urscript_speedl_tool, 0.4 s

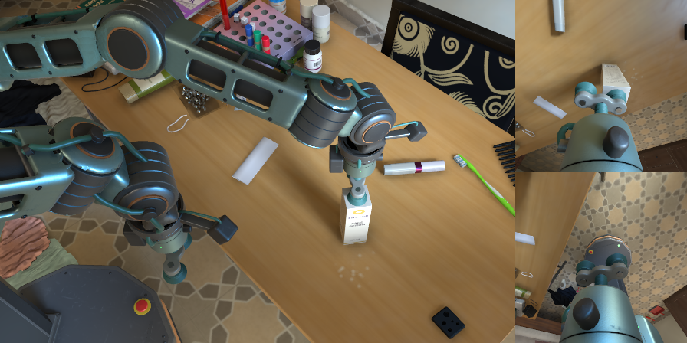R -165 665 319, 0 100 0, -6 0 -100, 40. L 104 777 493, 1 100 1, -6 1 -100, 0. Camera 913, -7 82 56, 100 8 0

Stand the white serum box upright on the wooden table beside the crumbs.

speedl(in_tool([0.000, 0.000, 0.000, 0.00, 0.00, 0.00]), a=5) # right
rq_move(0) # right
speedl(in_tool([0.000, -0.001, 0.002, -0.05, 0.01, 0.00]), a=5) # left
rq_move(0) # left
